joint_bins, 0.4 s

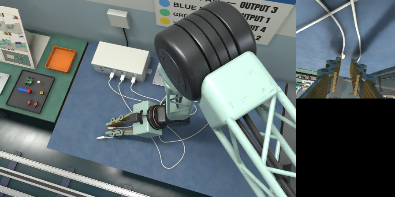R joints 47 75 105 -60 -53 1, 766 -438 37, 78 18 -60, -23 97 0, 24. Torso joints 352. Base. Camera 480 -255 1060, 15 -31 -94, -97 -21 -9

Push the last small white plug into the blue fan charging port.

131 129 124 123 129 131 35 128 128 128 128
